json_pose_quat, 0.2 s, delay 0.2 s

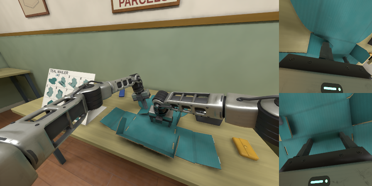R 540 62 17, 36 -2 -93, -5 -100 0, 89. L 626 177 36, 5 -37 -93, 6 -93 37, 0. Base. Camera 122 32 412, 83 32 -45, 36 -93 0
{"right": {"position": [0.540, 0.062, 0.017], "rotation": [0.004, 0.982, -0.024, 0.185], "gripper": 0.089}, "left": {"position": [0.626, 0.177, 0.036], "rotation": [0.188, 0.981, 0.034, 0.020], "gripper": 0.000}, "base": [0.000, 0.000, 0.000]}

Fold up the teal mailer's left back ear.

{"right": {"position": [0.537, 0.063, -0.008], "rotation": [0.002, 0.985, -0.022, 0.170], "gripper": 0.090}, "left": {"position": [0.665, 0.196, 0.048], "rotation": [0.079, 0.993, -0.003, 0.090]}}
